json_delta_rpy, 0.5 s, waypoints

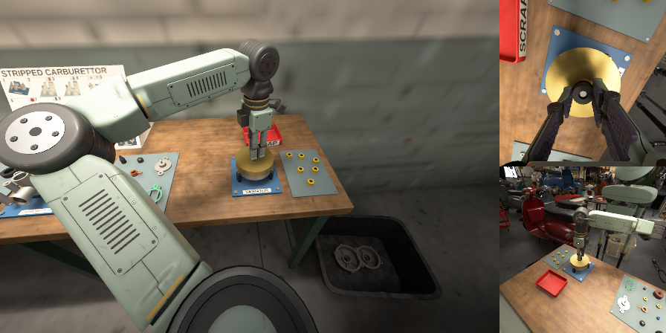R 654 -61 117, 0 0 -100, -95 -32 0, 28. Base. Head -5 46. Camera 236 -7 483, 69 -6 -72, -9 -100 0

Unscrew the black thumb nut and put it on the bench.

{"arm": {"position": {"x": -0.4, "y": -0.9, "z": 0.2}, "rotation": {"roll": 0.0, "pitch": 0.0, "yaw": 67.2}, "grip": 0.15}, "base": {"forward": -0.2, "left": 0.0, "turn_left": 0.0}}
